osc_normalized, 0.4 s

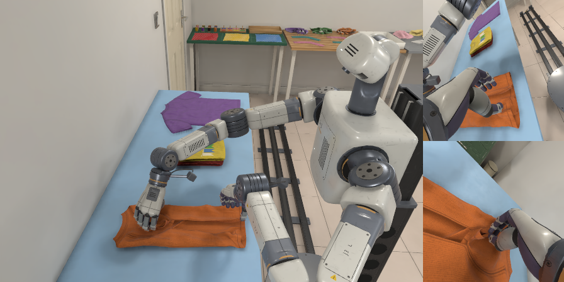R 657 121 35, 16 0 -99, 15 99 2, 0, tips 16 43 121, 21 56 124, 4 58 124, -12 55 122, -28 57 109. L 378 96 92, 0 0 -100, -34 94 0, 44, tips 15 -17 124, 21 -77 125, 4 -77 125, -13 -77 122, -28 -79 109. Base. Camera 426 797 816, 5 -83 -55, -100 -6 1

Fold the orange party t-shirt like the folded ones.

[-0.004, 0.041, 0.064, -0.184, -0.070, 0.012, 1.00, 0.000, 0.000, 0.000, 0.000, 0.000, 0.000, 0.000, 0.000, 0.000, 0.000, -0.006, 0.000, 0.000, -0.006, 0.000, 0.000, 0.000, 0.000, 0.000, 0.000, 0.000, 0.07, 0.000, 0.000, 0.000, 0.000, 0.000, 0.000, 0.000, 0.000, 0.000, 0.000, 0.000, 0.000, 0.000, 0.000, 0.000, 0.000, 0.000, 0.000]
